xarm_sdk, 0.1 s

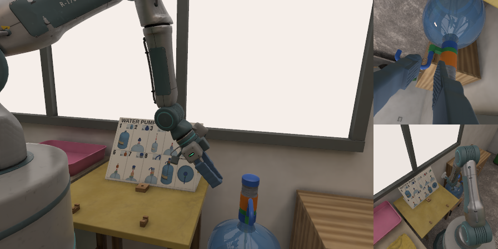R 479 -330 155, 20 -59 -79, 96 29 3, 24. Base. Camera -159 -501 465, 90 39 -21, 41 -91 3
arm.set_servo_cartesian([479.1, -330.2, 154.5, 178.1, 38.2, 105.4])
arm.set_gripper_position(229)
base.move(0.0, 0.0, 0.0)

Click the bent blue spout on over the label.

arm.set_servo_cartesian([479.0, -328.3, 156.1, 178.3, 38.1, 105.5])
